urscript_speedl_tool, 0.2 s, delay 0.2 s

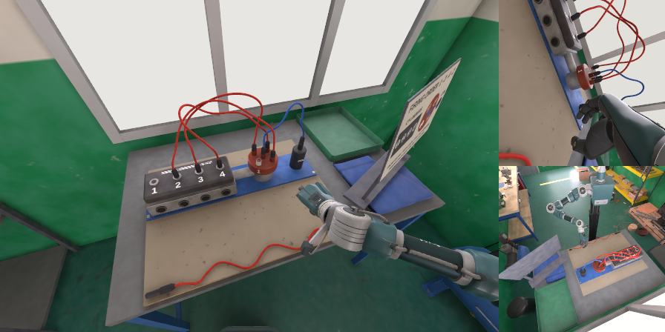R 197 548 337, 32 86 41, -59 -16 79, 32, tips 15 23 124, 24 70 125, 6 70 126, -10 40 66, -21 39 59. Base. Camera 681, 0 74 67, 100 0 0

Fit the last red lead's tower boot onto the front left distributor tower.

speedl(in_tool([-0.144, -0.154, 0.087, 0.31, 0.34, 0.32]), a=5)
rq_move(171)
set_thumb([0.000, 0.000, 0.000])
set_index([0.000, 0.000, 0.000])
set_middle([0.000, 0.000, 0.000])
set_ring([0.000, 0.000, 0.000])
set_little([0.000, 0.000, 0.000])
set_base([0.000, 0.000, 0.00])
